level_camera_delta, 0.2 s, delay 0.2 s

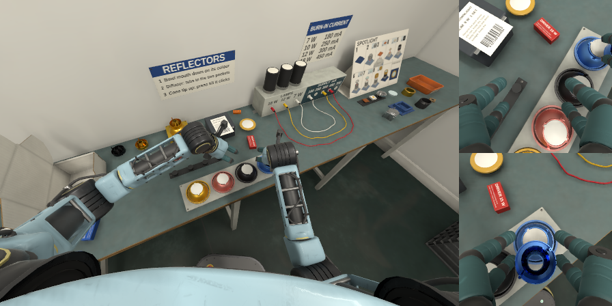R 167 562 377, 13 84 53, 98 -1 -22, 49, tips 19 -33 131, 19 32 131, -19 34 131, -19 -34 131. L -20 536 391, 30 85 43, 82 0 -57, 74, tips 19 45 131, 19 -45 131, -19 -45 131, -19 45 131. Base. Camera 1456, 0 82 58, 100 0 0

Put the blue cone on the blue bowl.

R503502504500500500499t500500500i500501500m500489498r500511498 L500500500500500500501t500500500i500500500m500500500r500500500 B500500500
